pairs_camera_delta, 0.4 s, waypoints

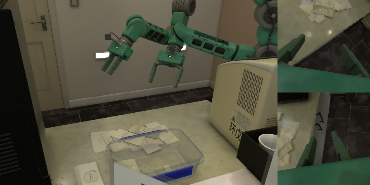R -141 -88 990, -54 84 -5, -61 -35 71, 42. L 105 -45 986, -33 92 -22, -88 -21 43, 104. Base. Camera 510, 0 -90 -44

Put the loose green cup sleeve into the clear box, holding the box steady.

R: position x=+0 y=+0 z=+0 | L: position x=-1 y=+0 z=+0 | base forward=+26 left=-20 turn_left=+3.9
